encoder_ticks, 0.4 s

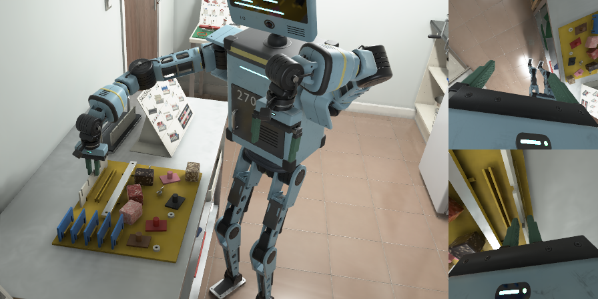R joints 83 37 -96 53 -91 71 -20, 565 -380 74, 0 -1 -100, 59 -81 1, 18. L joints -26 144 38 74 133 -93 19, 479 355 505, 0 0 -100, 0 -100 0, 110. Torso joints 516. Base. Camera 1334 915 1130, -64 -55 -54, -68 73 7
2993,2474,958,2651,1009,2861,1824,18,1752,3689,2480,2890,3566,991,2260,110,516,0,0,2048

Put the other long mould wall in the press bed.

3005,2480,948,2665,1016,2865,1831,0,1752,3689,2480,2890,3566,992,2261,110,516,0,0,2048
